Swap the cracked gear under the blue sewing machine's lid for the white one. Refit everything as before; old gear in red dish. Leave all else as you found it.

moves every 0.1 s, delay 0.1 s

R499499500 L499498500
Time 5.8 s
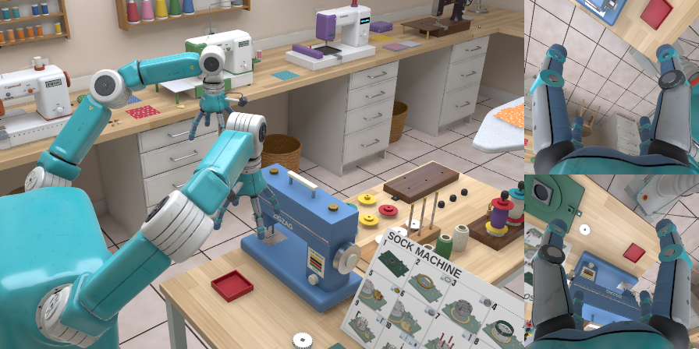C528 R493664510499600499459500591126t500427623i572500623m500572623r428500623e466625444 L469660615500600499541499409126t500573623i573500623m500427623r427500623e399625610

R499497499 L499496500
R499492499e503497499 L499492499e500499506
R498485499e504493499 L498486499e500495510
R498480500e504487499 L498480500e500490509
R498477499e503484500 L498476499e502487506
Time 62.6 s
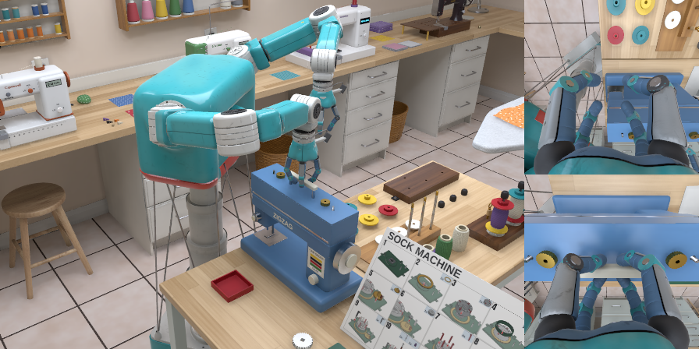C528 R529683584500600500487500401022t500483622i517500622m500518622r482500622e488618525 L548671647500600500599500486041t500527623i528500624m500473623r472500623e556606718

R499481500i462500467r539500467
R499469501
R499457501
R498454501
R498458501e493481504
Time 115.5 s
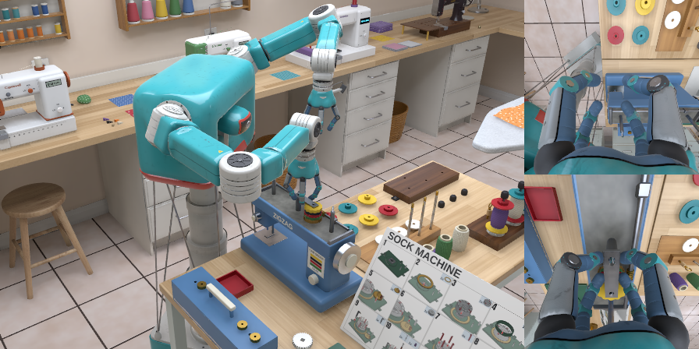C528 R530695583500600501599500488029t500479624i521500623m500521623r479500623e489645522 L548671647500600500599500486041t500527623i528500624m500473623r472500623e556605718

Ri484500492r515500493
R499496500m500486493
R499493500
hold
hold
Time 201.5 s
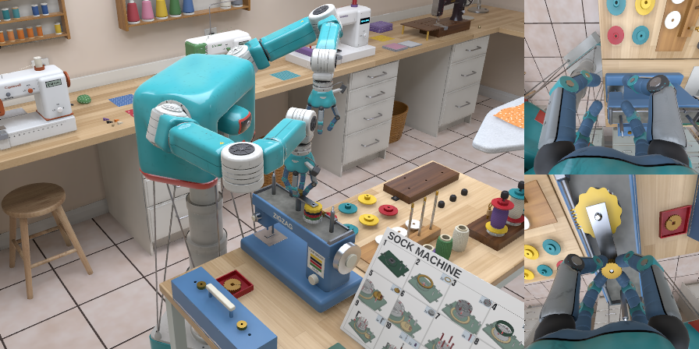C528 R528693586500600500411500545019t500484622i516500622m500516622r484500622e491639523 L548671647500600500599500486041t500527623i528500624m500473623r472500623e556605718

R499498501500557500500
R499498501500557500500
R499497500500558500500
R499497500501554500500
R499498501501534500500
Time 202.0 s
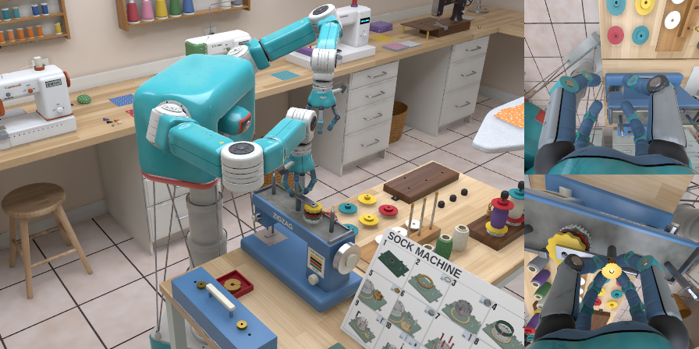C528 R527693586500600500496500600019t500484622i516500622m500517623r483500623e491639523 L548671647500600500599500486041t500527623i528500624m500473623r472500623e556605718

R499498501500513500500
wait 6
R499497501
hold
hold
Rt500510495i484500492m500484492r516500492
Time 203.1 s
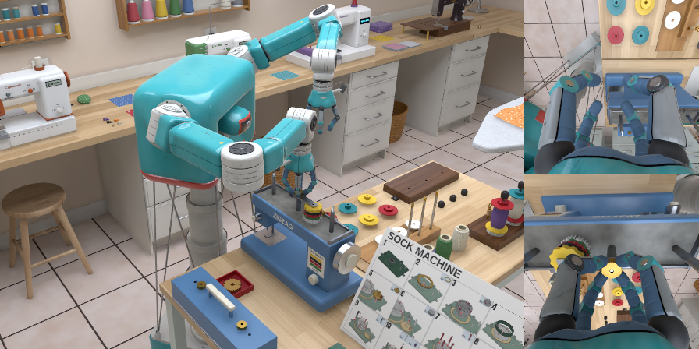C528 R527693586500600500515500599019t500484622i516500622m500517623r484500622e491639523 L548671647500600500599500486041t500527623i528500624m500473623r472500623e556605718

Rt500501500i499500500m500499500r501500500
Rt500499500i501500500m500501500r499500500
Rt500498500i502500500m500503500r498500500
Rt500497499i503500499m500503499r497500499
Rt500492499i508500499m500508499r492500499
Rt500491500i509500500m500509500r491500500
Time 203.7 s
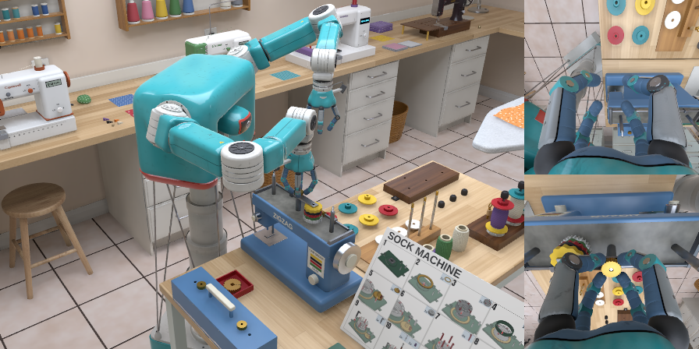C528 R527692586500600500516500599026t500480623i519500623m500520623r480500623e491638523 L548671647500600500599500486041t500527623i528500624m500473623r472500623e556605718

hold
hold
hold
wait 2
R499494500
R499487501
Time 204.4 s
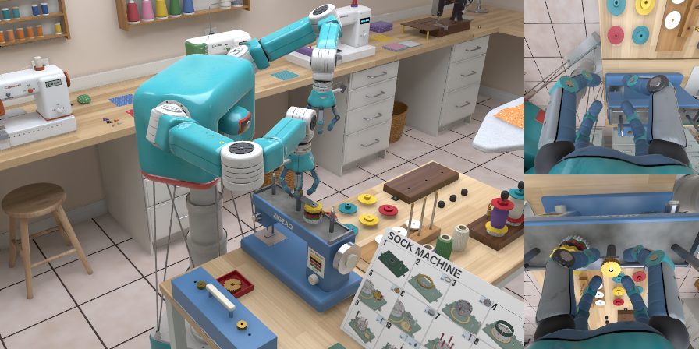C528 R527692586500600500516500599043t500472623i528500623m500528623r472500623e491638523 L548671647500600500599500486041t500527623i528500624m500473623r472500623e556605718

R496484495500492500500
R489484485500478500500
R481486473500467500500
R475490462499461500500
R473499457499458500500
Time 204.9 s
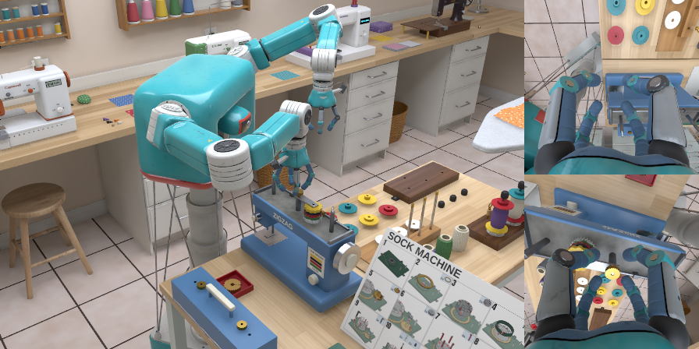C528 R522685578500600500480500598043t500472623i528500623m500528623r472500623e484635519 L548671647500600500599500486041t500527623i528500624m500473623r472500623e556605718

R475512459500456500500
R478522462500454500500e455503482
R480527465499453500500
R481527468499453500500
R482525470500453500500
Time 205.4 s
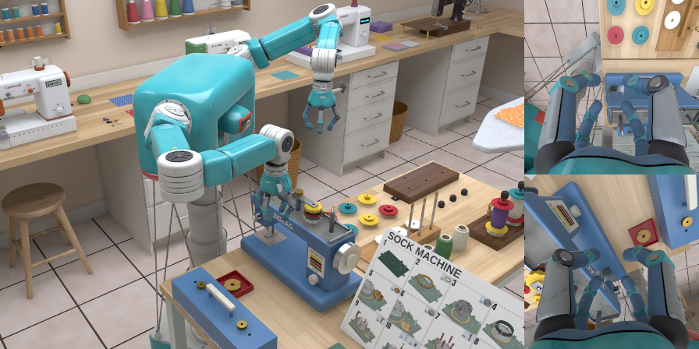C528 R509695556500600500413500550043t500472623i528500623m500528623r472500623e459635507 L548671647500600500599500486041t500527623i528500624m500473623r472500623e556605718

R481522471500453500500
R480520472499453500500
R478519474499452500500
R476519475499452500500
R473520475500453500500
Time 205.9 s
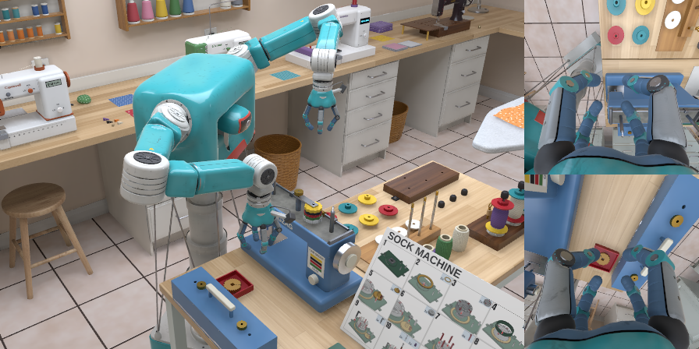C528 R498707541500600500407500464043t500472623i528500623m500528623r472500623e440635505 L548671647500600500599500486041t500527623i528500624m500473623r472500623e556605718

R470521476500453500500
R466522476500453500500
R463522477499454500500
R466519480499461500500
R473513485500471500500
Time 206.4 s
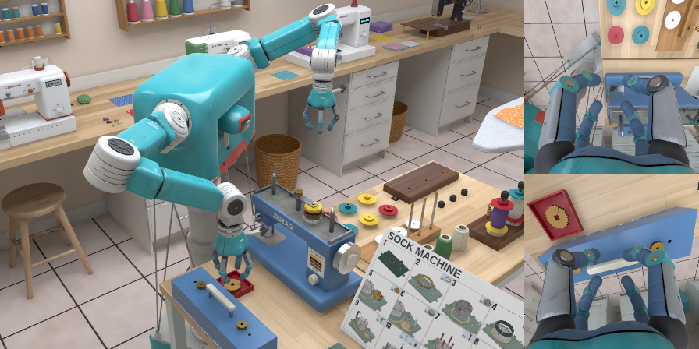C528 R482719529500600500459500409043t500472623i528500623m500528623r472500623e423628507 L548671647500600500599500486041t500527623i528500624m500473623r472500623e556605718

R483508491500483500500
R493503496500493500500
hold
hold
hold
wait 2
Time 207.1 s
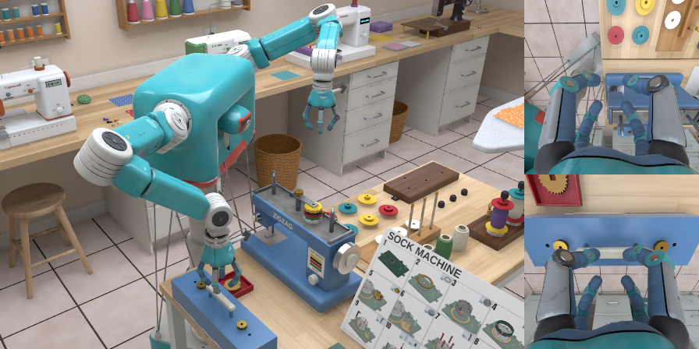C528 R475723525500600500487500401043t500472623i528500623m500528623r472500623e419625509 L548671647500600500599500486041t500527623i528500624m500473623r472500623e556605718

R500499500
hold
R500499500
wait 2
R499513501500499500500
R498526501
R498527501
R499520500
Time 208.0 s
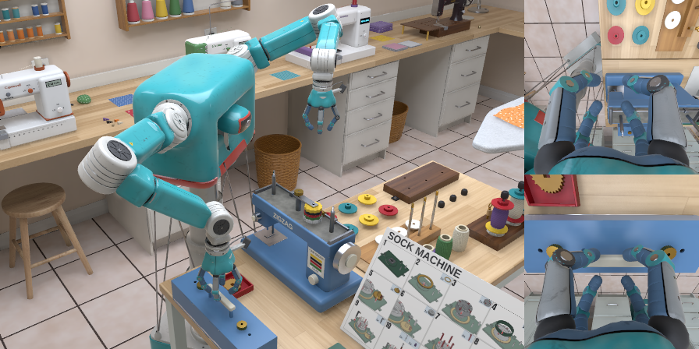C528 R474730525500600501488501401043t500472623i528500623m500528623r472500623e421629508 L548671647500600500599500486041t500527623i528500624m500473623r472500623e556605718

R499511501
hold
R499499500
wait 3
Rt500504500i495500500m500495500r504500500
hold
Rt500504500r505500500
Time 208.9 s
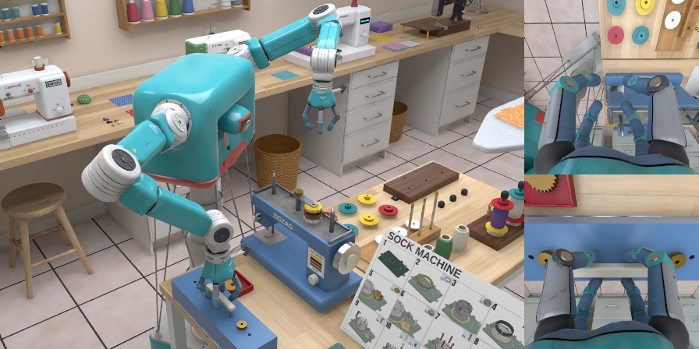C528 R474735525500600500488500401042t500472623i527500623m500527623r472500623e422633507 L548671647500600500599500486041t500527623i528500624m500473623r472500623e556605718

Rt500504500i495500500m500495500r505500500
Rt500504500i495500500m500495500r505500500
Rt500504500i495500500m500495500r505500500
Rt500504500i495500500m500499500r505500500
Ri500500499r500500499
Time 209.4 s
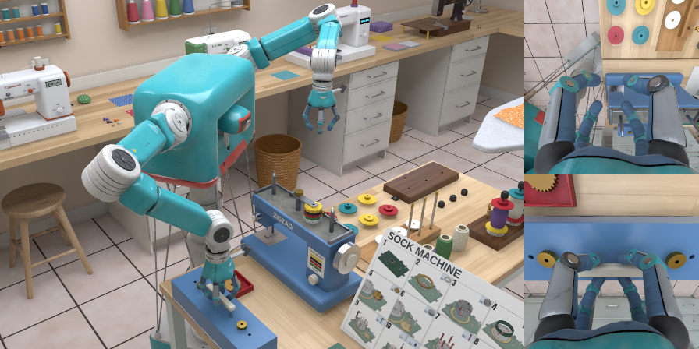C528 R474735525500600500488500401028t500480623i520500624m500521624r479500624e422633507 L548671647500600500599500486041t500527623i528500624m500473623r472500623e556605718

Rt500511495i482500491m500482491r517500491
Rt500522487i467500478m500466478r533500478
Rt500529479i460500466m500459465r541500466
Rm500460467r539500468
R500495500i462500467m500461467
R500490500t500526481i462500468
R501481501
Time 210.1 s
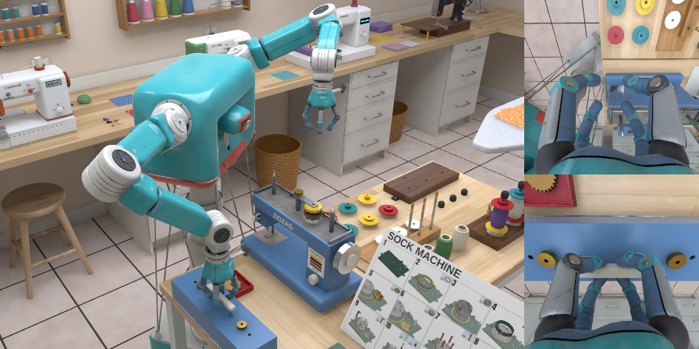C528 R474735525500600500488500401021t500483622i517500622m500518622r483500622e422633507 L548671647500600500599500486041t500527623i528500624m500473623r472500623e556605718

R504470503
R511458505
R521453508
R529454512
R533457516
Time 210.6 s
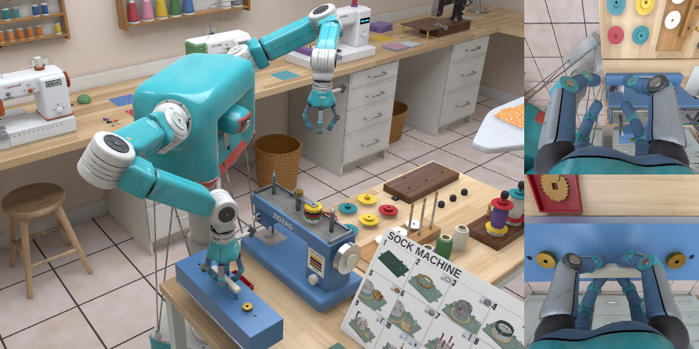C528 R479719527500600500488500401021t500483621i517500622m500518622r483500622e421626508 L548670647500600500599500486041t500527623i528500624m500473623r472500623e556605718

R533459519e523504496
R531459522e526504496
R528458525e529503497
R525457527e531502498
R522458530e532499499
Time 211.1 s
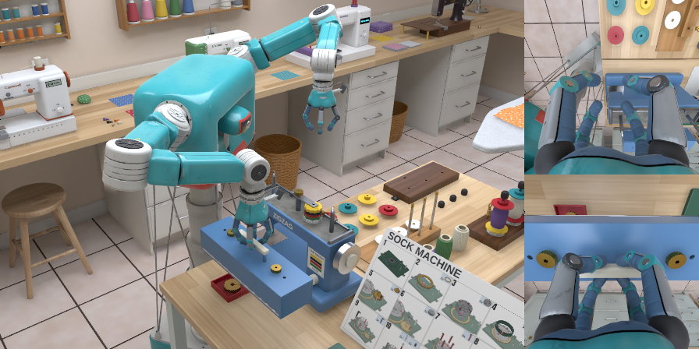C528 R497697537500600500488500401021t500483621i517500622m500518622r483500622e433628506 L548671647500600500599500486041t500527623i528500624m500473623r472500623e556605718

R519458532
R517458534
R514458535500501500500
R513459536
R514460537
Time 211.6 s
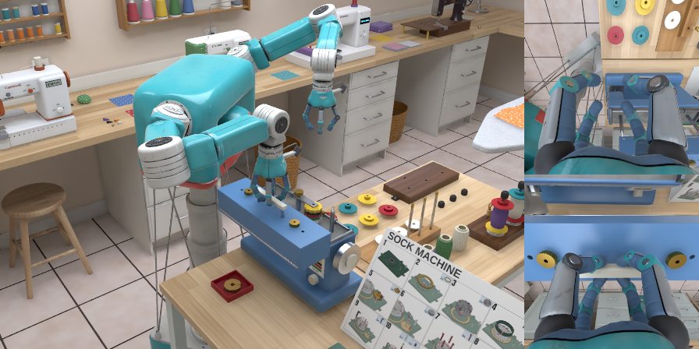C528 R508676554500600500488500401021t500483621i517500622m500518622r483500622e453626507 L548671647500600500599500486041t500527623i528500624m500473623r472500623e556605718

R517463538
R521467539
R525477538e543488524
R530489535e541493526
R529498528e534500523
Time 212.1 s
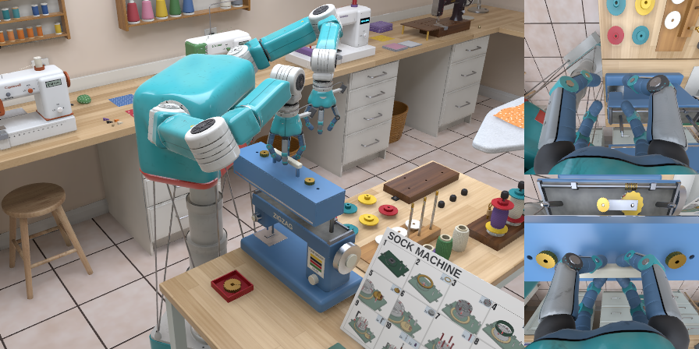C528 R519659575499600500487500401021t500483621i517500622m500518622r483500622e478620517 L548671647500600500599500486041t500527623i528500624m500473623r472500623e556605718

R522502519e524504517
R512502511e512502509
R504499504e503500502
Re499499499
hold
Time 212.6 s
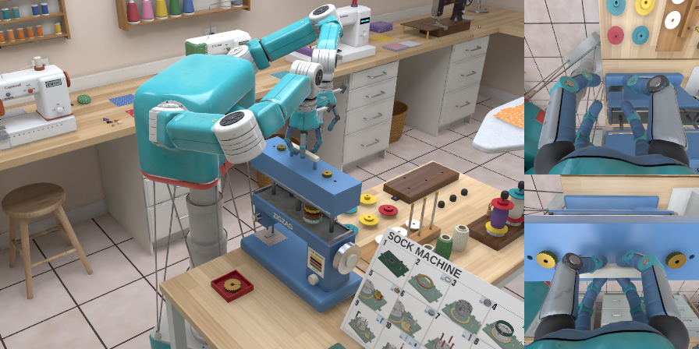C528 R530660584499600500487500401021t500483621i517500622m500518622r483500622e489621526 L548671647500600500599500486041t500527623i528500624m500473623r472500623e556605718

hold
hold
hold
R497496501
hold
hold
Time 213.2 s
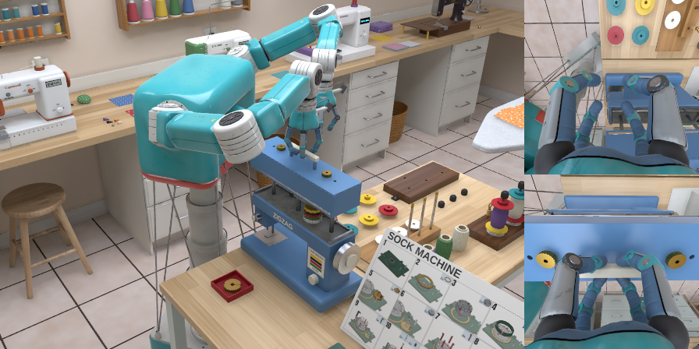C528 R529660584500600500488500401021t500483621i517500622m500518622r483500622e489621525 L548671647500600500599500486041t500527623i528500624m500473623r472500623e556605718

hold
R499510501
R500523500501501499500
R500528500i462501468r538501469
R499527500500500500500i462501468r538501469
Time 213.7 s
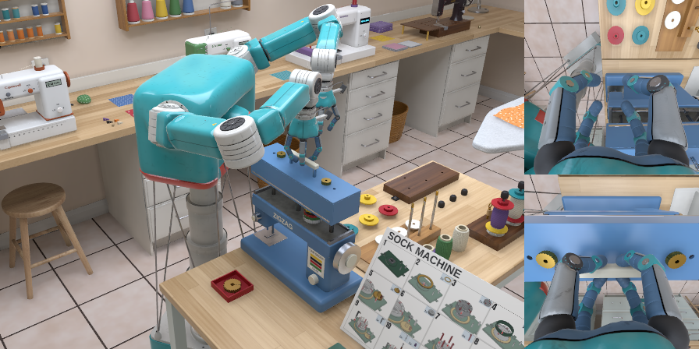C528 R529668584500600501487501401021t500483621i517500622m500518622r483500622e489624524 L548671647500600500599500486041t500527623i528500624m500473623r472500623e556605718

R498523501i462501468r538501469
R498518501i462501468r538501469
R499512501i462501468r538501469
R499509501i462501468r538501469
R499507501i462501468r538501469
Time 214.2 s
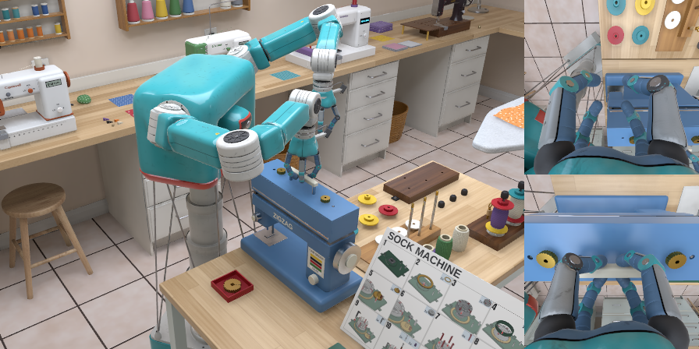C528 R529680584500600500487500401021t500483621i517500622m500518622r483500622e489631523 L548671647500600500599500486041t500527623i528500624m500473623r472500623e556605718

R499506501i462501468r538501469
R498502500i462501468r538501469
R498499500i462501468r538501469
Ri462502468r538502469
Ri462502468r538502469
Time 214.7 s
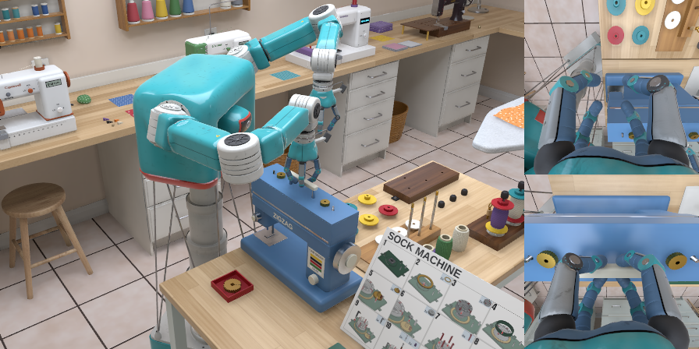C528 R529683584500600500487500401021t500483621i517500622m500518622r483500622e490633523 L548671647500600500599500486041t500527623i528500624m500473623r472500623e556605718

R499500500t500521487i469501478m500468478r531501479
Rt500507497i488501495m500488495r512501495
R499498500t500499500i501500500m500501500r499500500 L497499498
Rt500498500i502500500m500502500r498500500 L489501487
R499497500t500498499i502500499m500502499r498500499 L480503474
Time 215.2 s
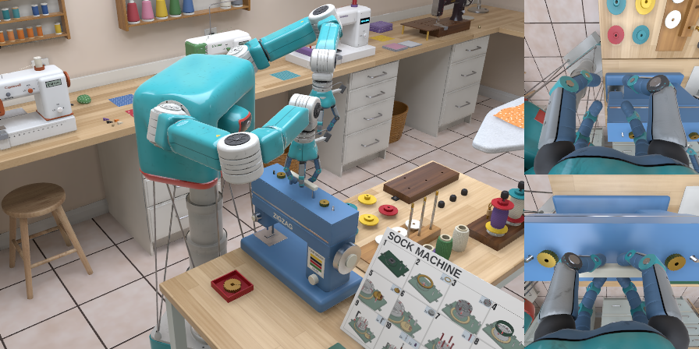C528 R529682584500600500487500401025t500481622i519500623m500520623r480500623e490633523 L547671646500600500599500486041t500527623i528500624m500473623r472500623e556605717

R498489500t500497500i503500500m500503500r497500500 L470506461
R499480499t500493500i507500500m500507500r494500500 L464508453
R504474493t500492501i508500501m500508501r493500501 L461508450499499499500
R510474485t500495501i506500501m500505501r495500501 L461509449
R519482475t500499501i502500501 L463510450
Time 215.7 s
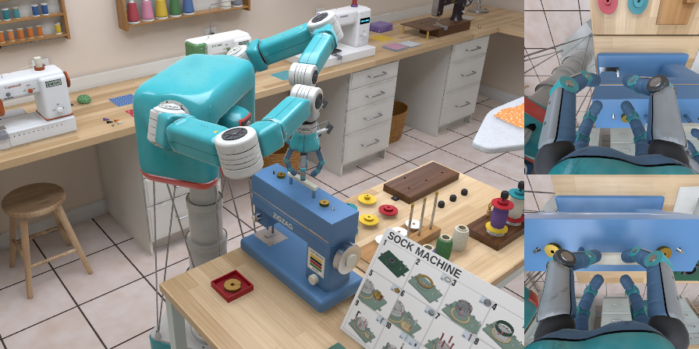C528 R531674582500600500487500401041t500473622i526500623m500527623r474500623e489630523 L530675623501600500599499487041t500527623i528500624m500473623r472500623e553606693

R525494467 L467511453
R525508467 L475511462
R521519473 L484510474
R513523484 L493505488
R506521494
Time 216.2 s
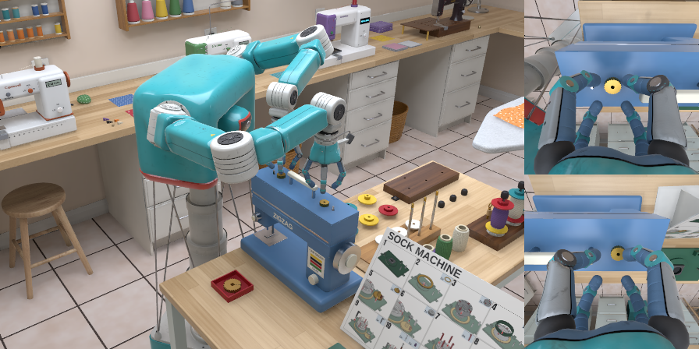C528 R543677566500600501487501401042t500473623i527500624m500528623r472500623e487631521 L516681603500600500599500487041t500527623i528500624m500473623r472500623e543610668

R502512499
hold
L499499500
hold
R498498500 L499500500
R497501499 L499506500
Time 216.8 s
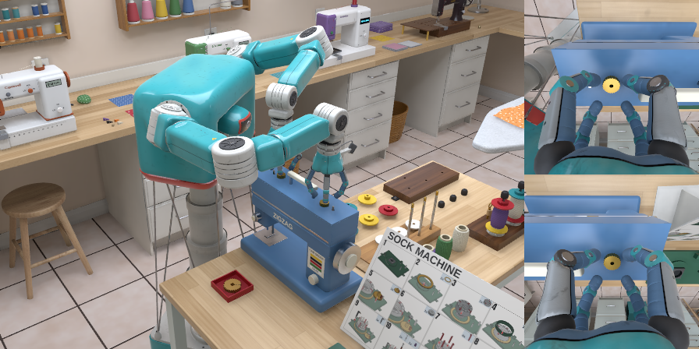C528 R544682565500600500487500401042t500473623i527500624m500528623r472500623e487634521 L516682602500600499599499487041t500527623i528500624m500473623r472500623e542611668

R496504498e496500497 L498512499501500501500
R497507498e496500497 L498513500
R499508499 L499510500
R499508500 L500505501
R499507501
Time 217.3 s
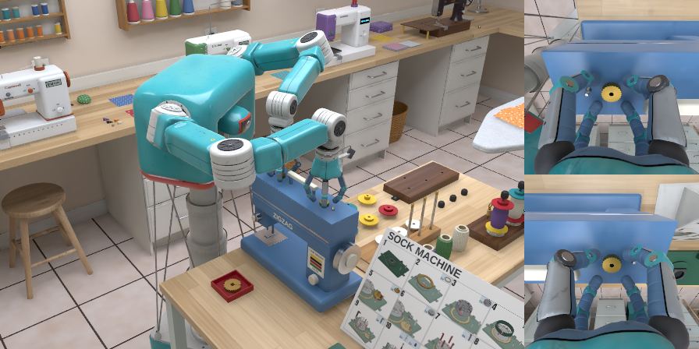C528 R543686564500600500487500401042t500473623i527500624m500528623r472500623e485635520 L516688602499600501599501487041t500527623i528500624m500473623r472500623e543614666

R499504501
hold
R499499500
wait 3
Rt500505500i494500500m500494500r505500500 Lt500495500i494500500m500505500r504500501
hold
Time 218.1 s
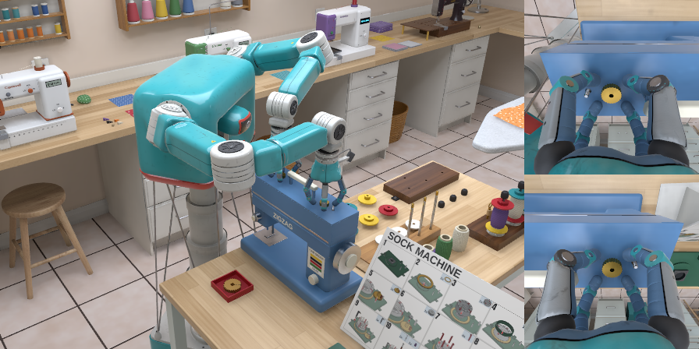C528 R543688564500600500487500401042t500473623i527500624m500528623r472500623e486636520 L516688602499600500599501487041t500527623i528500624m500473623r472500623e543614666

Rt500505500i494500500m500494500r505500500 Lt500495500i494500500m500505500r505500500
Rt500505500i494500500m500494500r505500500 Lt500495500i494500500m500505500r506500500
Rt500505500i494500500m500494500r505500500 Lt500495500i494500500m500505500r506500500
Rt500505500i494500500m500494500r505500500 Lt500495500i494500500m500505500r506500500
Rt500505500i493500499m500494499r506500500 Lt500495500i493500500m500506500r506500500
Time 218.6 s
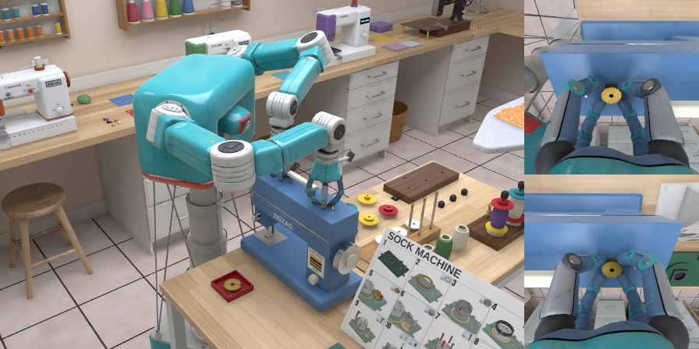C528 R543688564500600500487500401025t500481623i519500624m500519624r480500623e486636520 L516688602500600500599501487025t500519623i519500624m500480623r480500624e543614666

Rt500501500i498500499m500498499r506500500 Li498500499m500506500r506500499
Rt500504498i493500497m500493497r505500498 Lt500496498i493500496m500506497r507500497
Rt500509495i486500493m500486493r512500493 Lt500491495i485500492m500513493r514500493
Rt500511495i483500492m500484492r515500492 Lt500486492i479500488m500520488r520500488
Rt500510495 Li479500488r520500488
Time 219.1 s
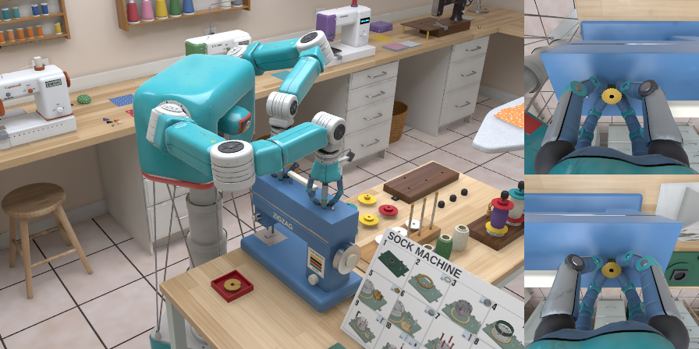C528 R543688564500600500487500401021t500483623i517500624m500517623r483500623e486636520 L516688602500600500599501487020t500516623i516500623m500483623r483500624e543614666

R499494501r514500493 L499495500
R499487501 L499487500r519500490
R501480499499493499500 L498480501500498500500
R503476496499480499500 L495477503500493499500
R506477494500467500500 L492477506500488499500
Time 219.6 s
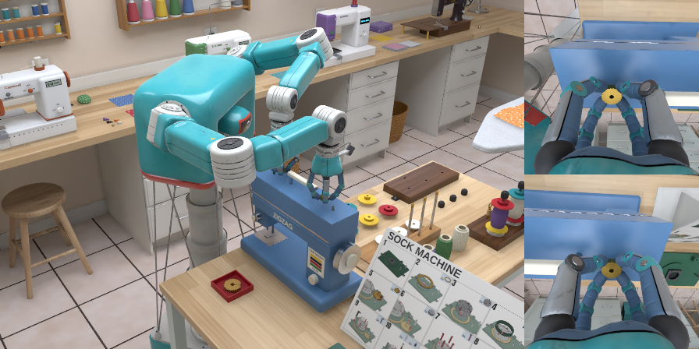C528 R543683564500600500491500400020t500484623i516500624m500517623r483500623e486634520 L516683602499600500599501488019t500516623i516500623m500483623r483500623e542612667

R507483492500459501500 L490480510499484500500
R508488492499454500500 L489490513500478500500
R507494493499453500500t500511495i483500491m500483492r516500492 L490504514500471500500
R505499494499453500500t500512494i481500490m500481491r517500491 L493514510500468500500
R505503494500452500500t500513493i479500488m500480489r519500489 L498517503500469500500
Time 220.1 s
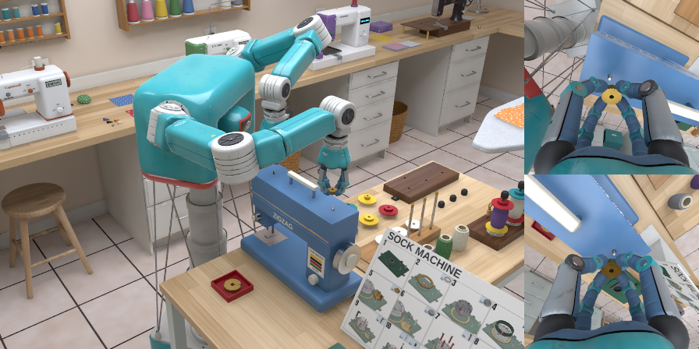C528 R548676560500600500569500427020t500484623i516500624m500517623r483500623e487632521 L511678608500600500595500531019t500516623i516500623m500483623r483500623e541604670

R505507495500452500500 L501513500500477500500
R503511496499453500500 L501506499500489500500
R499512500499455500500 L499500500
R495511504499458500500
R495508505500469500500
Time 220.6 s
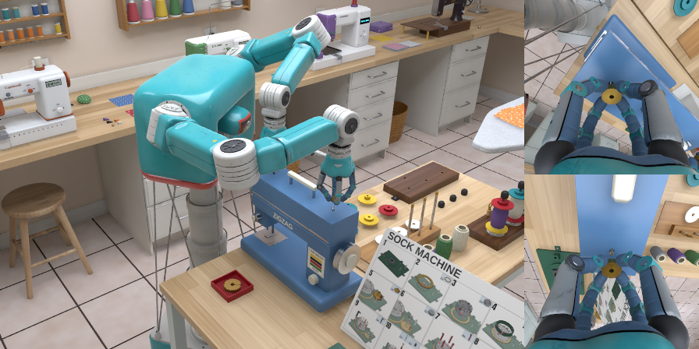C528 R549681558500600500600500506020t500484623i516500623m500517623r483500623e487636521 L511683608500600500583500555019t500516623i516500623m500483623r483500623e540604669

R497504503500485500500t500509496i485500492m500486493r513500494
hold
hold
hold
R499502500 L499503501
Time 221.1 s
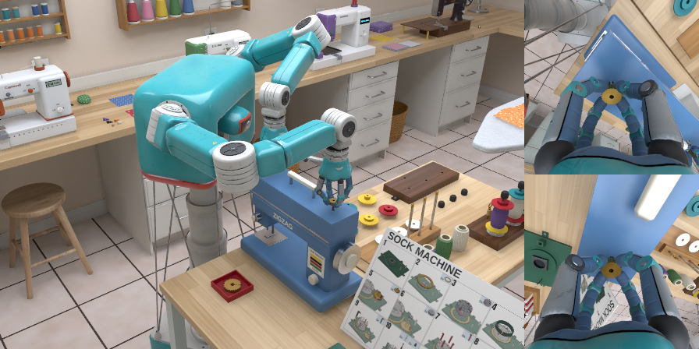C528 R548683559500600500596500527020t500483623i516500623m500517623r483500623e487637521 L511683608500600500583500555019t500516623i516500623m500483623r483500623e540604669

R499505500 L499507501499501500500
R499507500 L499509501
R499507500500503500500 L498508501500503500500i480500490
R499504500500516500500 L499504501500517500500
R499500500501532500500 L500500500500533500500
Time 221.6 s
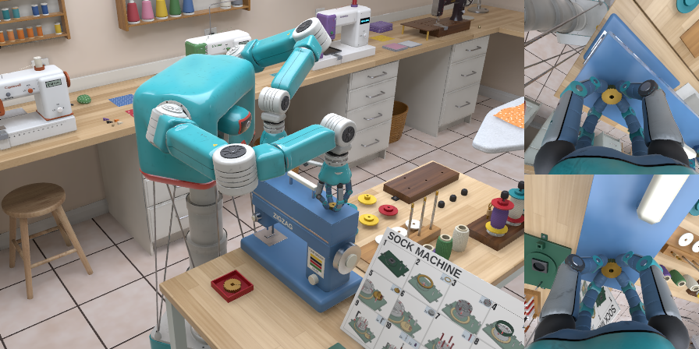C528 R548687559500600500598500522020t500484623i516500623m500517623r483500623e487639520 L511687609500600500586500550019t500516623i516500623m500483623r483500623e540605669

R499499500501545500500t500511494i483500491m501483492r516500492 L500500500501546500500
R499500500500552500500t500512494i481500490m501482491r518500491 L500500500501555499500
R499500500500554500500t500513493i479500488m501480489r519500489e500497499 L500500500500558499500
R499499500500555500500 L500500500500559500500
R499499500501555500500 L500500500500559500500
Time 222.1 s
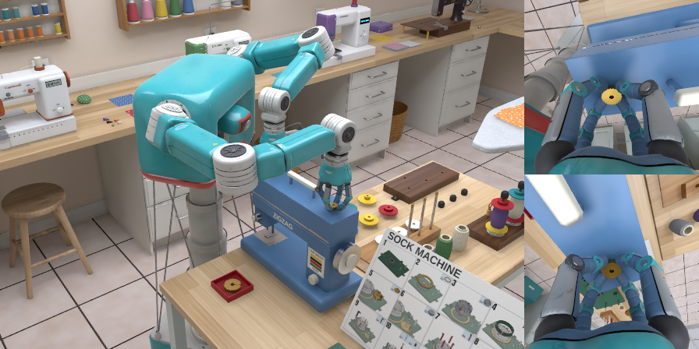C528 R548687559500600500578500438020t500484623i516500623m500517623r483500623e487639520 L511687609500600500592500460019t500516623i516500623m500483623r483500623e544612669

R499499500501555500500i479500489r519500490 L500500499500559500500
R499499500500555500500 L500500499501559499500
R499499500500555500500 L500500499500559499500
R499499500501555500500 L500500499500559500500
R499499500501555500500 L500500499500559500500
